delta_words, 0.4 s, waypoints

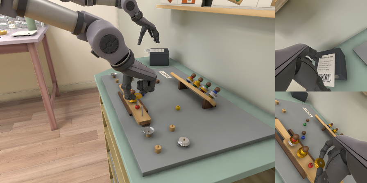R -3 278 517, 1 100 -1, 79 0 62, 12, tips 15 26 109, 22 62 110, 5 45 64, -12 42 57, -28 39 52. L 56 221 1071, 0 100 0, -90 0 -44, 96, tips 15 12 123, 26 -105 124, 5 -106 125, -16 -106 122, -40 -102 103. Base. Camera 351, -1 45 90, 100 2 0

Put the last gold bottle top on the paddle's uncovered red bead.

R left 3 down 11 away 9 ccw 1 close 12t501504498i500495498m500500500r500500500l500500500 L right 0 B500500500
